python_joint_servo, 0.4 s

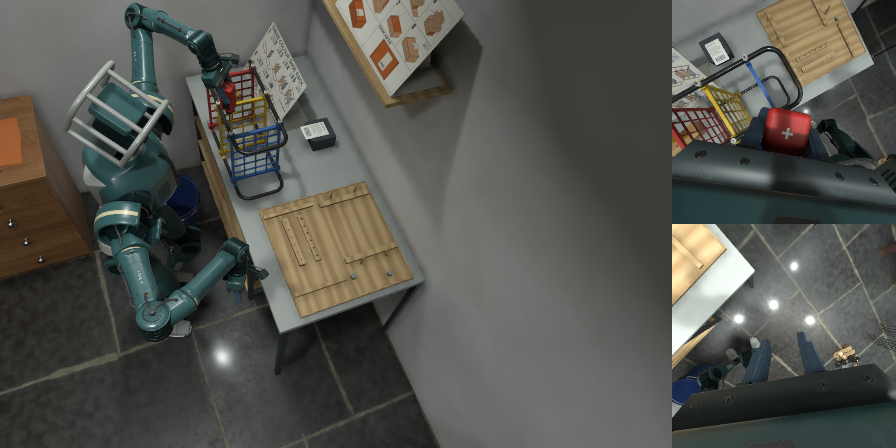R joints 116 70 -117 125 -95 94 -118, 368 -345 310, 3 -27 -96, -16 -95 26, 36. L joints 16 117 26 126 127 -82 23, 320 281 544, 39 -13 -91, -37 -93 -2, 42. Torso joints 444. Base. Camera 425 -958 1854, 15 49 -86, 99 -6 14
right.servo_j([2.027, 1.221, -2.047, 2.180, -1.657, 1.645, -2.068])
right.gripper.move(0.036)
left.servo_j([0.283, 2.041, 0.445, 2.206, 2.220, -1.433, 0.394])
left.gripper.move(0.042)
torso.move(0.444)
base.move(0.000, 0.000, 0.000)

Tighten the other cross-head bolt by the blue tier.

right.servo_j([2.027, 1.222, -2.047, 2.181, -1.657, 1.645, -2.068])
left.servo_j([0.284, 2.026, 0.430, 2.234, 2.198, -1.418, 0.409])
left.gripper.move(0.032)
